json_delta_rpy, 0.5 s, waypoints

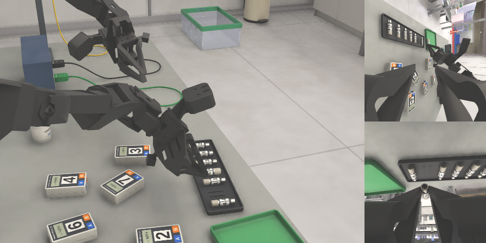R 503 -147 70, 65 -15 -74, 21 98 -1, 11. L 467 85 169, 12 -88 -47, -16 -48 86, 30. Camera 193 -730 561, 36 78 -51, 91 -40 2

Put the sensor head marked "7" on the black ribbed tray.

{"right": {"position": {"x": 16.0, "y": 1.6, "z": -26.0}, "rotation": {"roll": 0.0, "pitch": 0.0, "yaw": 0.1}, "grip": 0.02}, "left": {"position": {"x": 0.3, "y": 0.6, "z": -0.2}, "rotation": {"roll": -0.1, "pitch": 0.1, "yaw": -0.1}}}
